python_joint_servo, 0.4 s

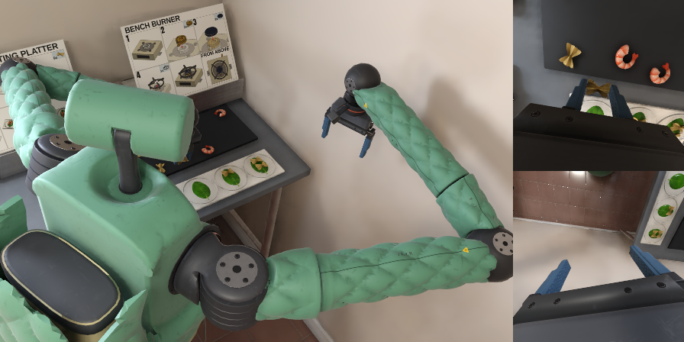R joints 93 48 -78 116 -82 102 -111, 679 -176 414, 0 0 -100, 0 100 0, 110. L joints 64 66 -85 123 65 -83 -53, 604 346 68, 4 10 -99, 93 -38 0, 41. Torso joints 806. Base. Camera -382 -510 1365, 61 34 -71, 57 -81 10
right.servo_j([1.618, 0.837, -1.362, 2.025, -1.440, 1.774, -1.938])
right.gripper.move(0.110)
left.servo_j([1.109, 1.149, -1.492, 2.140, 1.131, -1.448, -0.925])
left.gripper.move(0.041)
torso.move(0.806)
base.move(0.000, 0.000, 0.000)

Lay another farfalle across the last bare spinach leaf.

right.servo_j([1.618, 0.837, -1.363, 2.026, -1.441, 1.774, -1.937])
left.servo_j([1.091, 1.033, -1.512, 2.188, 1.085, -1.502, -0.750])
left.gripper.move(0.036)
